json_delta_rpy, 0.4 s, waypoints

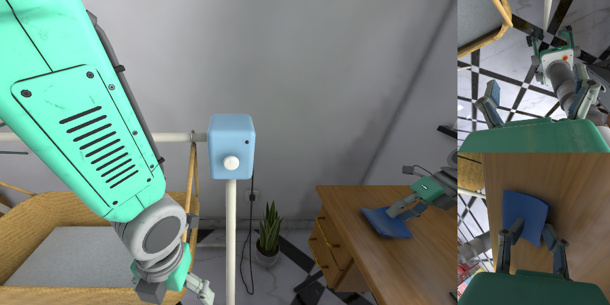R 588 -420 786, -8 47 -88, 15 -87 -48, 35. L 269 141 833, 0 0 -100, 0 -100 0, 116. Base. Head 10 32. Camera 131 12 1245, 84 15 -53, 17 -99 0

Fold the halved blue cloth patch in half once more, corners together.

{"right": {"position": {"x": 2.9, "y": -14.3, "z": 27.9}, "rotation": {"roll": -2.1, "pitch": -0.3, "yaw": -0.1}, "grip": 0.35}, "left": {"position": {"x": -0.1, "y": 0.1, "z": 0.0}, "rotation": {"roll": -0.1, "pitch": -0.1, "yaw": 0.0}}, "base": {"forward": 0.0, "left": -0.1, "turn_left": 0.0}}
